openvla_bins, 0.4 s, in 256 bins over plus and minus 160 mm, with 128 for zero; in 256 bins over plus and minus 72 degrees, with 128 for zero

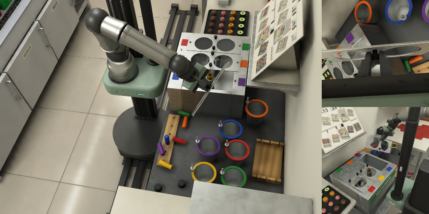R 197 -88 1509, 58 33 75, -56 83 6, 15. Base. Camera 1501, -11 -59 -80

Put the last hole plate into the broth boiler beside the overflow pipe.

137 68 142 173 120 158 0 128 128 128
